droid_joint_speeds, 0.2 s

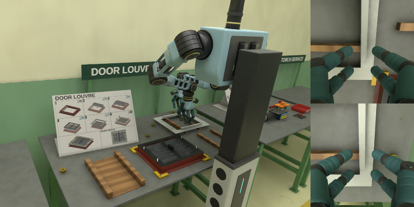R joints 25 -7 4 63 -7 -87 1, 515 -198 82, 0 3 -100, 100 -4 0, 28, tips 19 -22 131, 19 22 131, -19 22 131, -19 -22 131. L joints 52 0 -101 76 54 -71 84, 330 -84 84, 0 -3 -100, -100 3 0, 28, tips 19 22 131, 19 -22 131, -19 -22 131, -19 22 132. Torso joints 893. Base. Camera -606 924 685, 73 -59 -35, -60 -80 9

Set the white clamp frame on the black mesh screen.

[0.13, 0.03, 0.02, -0.51, 0.02, 0.37, 0.03, 0.75, 0.000, 0.000, 0.000, 0.000, 0.000, 0.000, 0.000, 0.000, 0.000, 0.000, 0.000, 0.000, -0.16, -0.12, -0.06, -0.40, -0.05, 0.22, -0.16, 0.75, 0.000, 0.000, 0.000, 0.000, 0.000, 0.000, 0.000, 0.000, 0.000, 0.000, 0.000, 0.000, 0.000, 0.000, 0.000, 0.00]
